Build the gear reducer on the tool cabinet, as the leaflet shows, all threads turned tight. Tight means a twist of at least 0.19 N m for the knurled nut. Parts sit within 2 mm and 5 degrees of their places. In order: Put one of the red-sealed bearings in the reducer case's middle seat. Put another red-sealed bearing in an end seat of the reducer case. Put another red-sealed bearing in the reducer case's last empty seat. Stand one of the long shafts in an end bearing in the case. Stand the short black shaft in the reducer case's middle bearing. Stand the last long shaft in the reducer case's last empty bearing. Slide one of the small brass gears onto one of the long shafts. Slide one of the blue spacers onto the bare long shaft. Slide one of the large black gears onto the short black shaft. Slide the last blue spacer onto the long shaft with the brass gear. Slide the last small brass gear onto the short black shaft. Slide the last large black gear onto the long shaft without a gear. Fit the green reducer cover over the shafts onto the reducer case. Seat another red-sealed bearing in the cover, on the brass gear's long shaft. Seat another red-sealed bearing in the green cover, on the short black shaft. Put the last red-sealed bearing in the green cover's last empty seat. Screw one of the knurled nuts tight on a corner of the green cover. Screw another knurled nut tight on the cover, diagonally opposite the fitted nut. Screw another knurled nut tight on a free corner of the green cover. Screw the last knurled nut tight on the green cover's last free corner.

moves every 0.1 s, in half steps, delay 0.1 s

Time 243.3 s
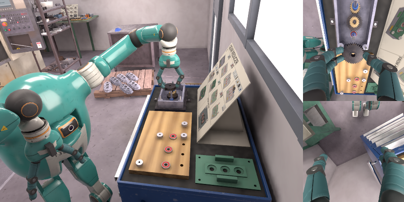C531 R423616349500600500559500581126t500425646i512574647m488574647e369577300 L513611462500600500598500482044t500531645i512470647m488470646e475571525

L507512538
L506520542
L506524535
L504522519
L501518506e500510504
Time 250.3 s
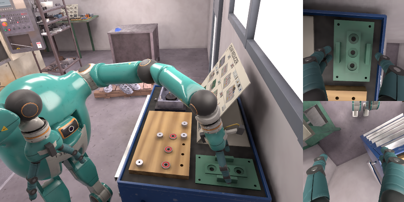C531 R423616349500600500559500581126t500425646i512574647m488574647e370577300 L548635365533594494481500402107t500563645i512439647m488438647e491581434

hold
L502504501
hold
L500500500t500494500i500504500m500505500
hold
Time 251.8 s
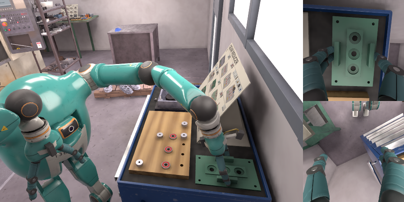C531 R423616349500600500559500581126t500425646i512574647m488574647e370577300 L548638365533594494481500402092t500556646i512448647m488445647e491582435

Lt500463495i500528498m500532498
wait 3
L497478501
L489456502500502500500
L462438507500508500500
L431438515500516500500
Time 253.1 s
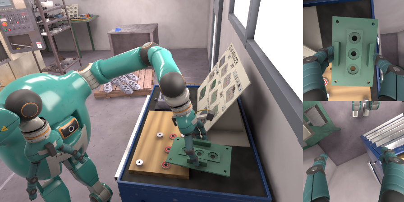C531 R423616349500600500559500581126t500425646i512574647m488574647e369577300 L525621371532594488463501407091t500555646i512448647m488444647e494568453

L455478581502536501500
L476476589500536500500
L487480594501538503500
L496484598501538503500
L502486599500538500500
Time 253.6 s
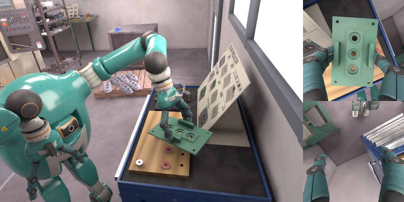C531 R423616349500600500559500581126t500425646i512574647m488574647e369577300 L514615392526594478435501424091t500555646i512448647m488444647e494565480

L509490601500538500500
L513490601502538501500
L516490604502536501500
L518490605500536500500
L518490605500538500500
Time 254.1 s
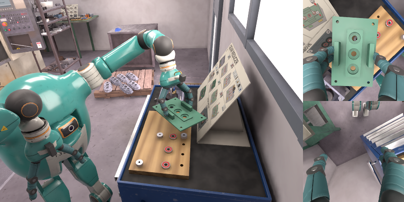C531 R423616349500600500559500581126t500425646i512574647m488574647e369577300 L517612419517594470412500452091t500555646i512448647m488444647e486569508

L521490604502538501500
L522492602503538499500
L522492602501538498500
L521490604500538500500
L521490604500536500500
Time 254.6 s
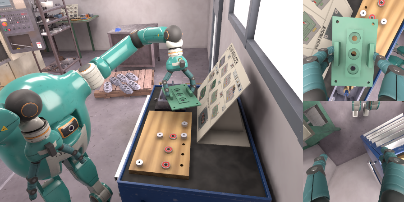C531 R423616349500600500559500581126t500425646i512574647m488574647e369577300 L522610447505594467401500485091t500555646i512448647m488444647e474572525

L519492600500536500500
L517496592501534498500
L513504568503526499500
L509512541503516499500
L505508518
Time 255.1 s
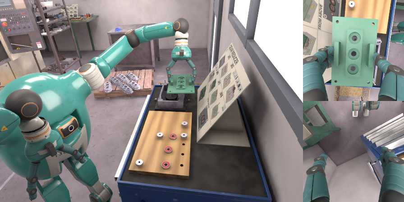C531 R423616349500600500559500581126t500425646i512574647m488574647e369577300 L527609473495594466401500516091t500555646i512448647m488444647e468573531

L501502506
L500498500500500500500
hold
hold
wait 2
L480498513
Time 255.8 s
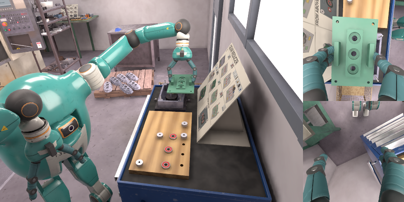C531 R423616349500600500559500581126t500425646i512574647m488574647e369577300 L528611475494594467402500518091t500555646i512448647m488444647e468573531

L459502526
L448506533499500502500
L449510531
L468518520
L488520507
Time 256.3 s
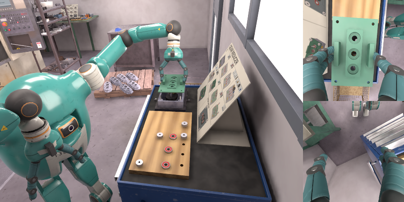C531 R423616349500600500559500581126t500425646i512574647m488574647e369577300 L517613482494594467402500518091t500555646i512448647m488444647e458574538

L499514502
hold
hold
hold
hold
L501508498
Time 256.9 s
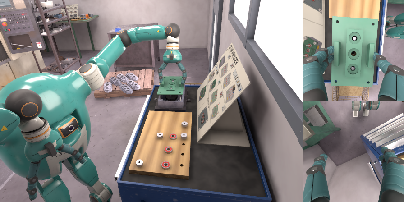C531 R423616349500600500559500581126t500425646i512574647m488574647e369577300 L517616482493594467402499519091t500555646i512448647m488444647e456574539

L500518500
L500520500
L500514500
L500508500
hold
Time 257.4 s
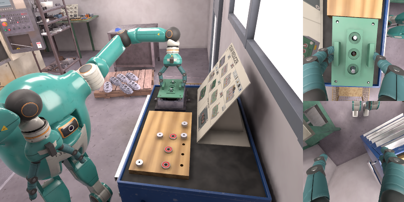C531 R423616349500600500559500581126t500425646i512574647m488574647e369577300 L517620482493594467402499519091t500555646i512448647m488444647e456574539

hold
hold
L498504499
L498510499
hold
L500500500
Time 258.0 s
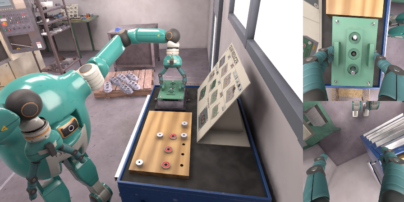C531 R423616349500600500559500581126t500425646i512574647m488574647e369577300 L517622482493594467402499518091t500555646i512448647m488444647e456574539

L500498500
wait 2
L500502500
L500508500
L500510500
L500508500
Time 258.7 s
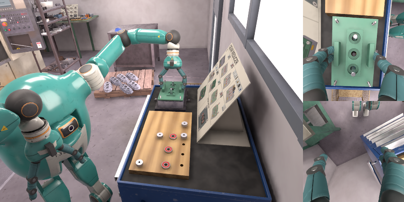C531 R423616349500600500559500581126t500425646i512574647m488574647e369577300 L517624482493594467402499518091t500555646i512448647m488444647e456574539

L500504500
hold
hold
L499498502500506500500
L500498500500510500500
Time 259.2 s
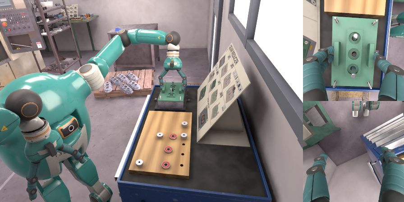C531 R423616349500600500559500581126t500425646i512574647m488574647e369577300 L517625482493594467402499519091t500555646i512448647m488444647e455574539

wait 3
L500500500t500473498i500522499m500524499
Lt500491500i500507500m500508500
Lt500501500i500499500m500499500
Lt500502500i500498500m500497500
Lt500503500i500497500m500496500
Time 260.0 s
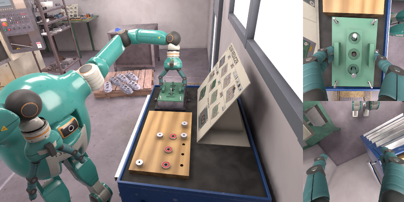C531 R423616349500600500559500581126t500425646i512574647m488574647e369577300 L517625482492594467402500522094t500557645i512447647m488444647e456574539

Lt500503500i500496500m500495500
L500500500t500505500i500495500m500497500
Lt500503500m500499500
Lt500501500i500498500m500501500
Lt500499500
hold
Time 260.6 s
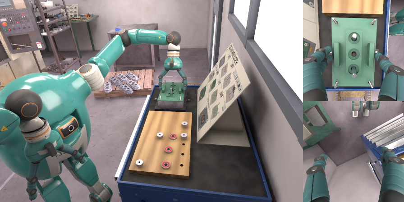C531 R423616349500600500559500581126t500425646i512574647m488574647e369577300 L517625482492594467403499523103t500561645i512441647m488441647e456574539

hold
L500488500
L500474500
L500470500
L498476499
L498486499
